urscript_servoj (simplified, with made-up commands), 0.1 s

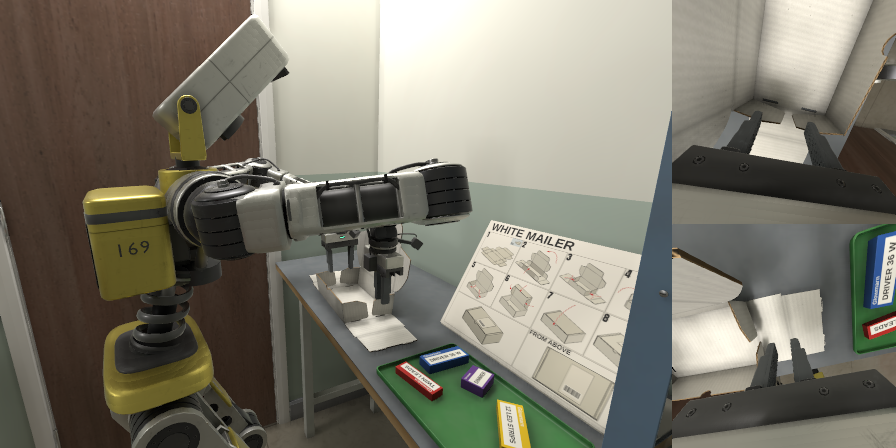R joints 98 32 -110 102 -87 73 -99, 429 -116 95, 1 0 -100, -21 -98 0, 19. L joints 96 32 -114 87 96 -69 -51, 497 163 75, 3 -1 -100, -97 23 -3, 60. Torso joints 404. Base. Camera -81 -677 455, 54 81 -23, 83 -56 -1
right: servoj([1.7079, 0.5590, -1.9279, 1.7812, -1.5139, 1.2671, -1.7359])
right: rq_move(210)
left: servoj([1.6821, 0.5648, -1.9889, 1.5120, 1.6752, -1.1975, -0.8914])
left: rq_move(117)
set_torso([0.404])
set_base([0.000, 0.000, 0.0000])

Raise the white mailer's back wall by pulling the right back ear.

right: servoj([1.7022, 0.7132, -1.9651, 1.8664, -1.5644, 1.2449, -1.8135])
right: rq_move(223)
left: servoj([1.6523, 0.5498, -1.9965, 1.4762, 1.6851, -1.1929, -0.9143])
left: rq_move(113)
set_torso([0.402])
set_base([0.000, 0.000, 0.0003])
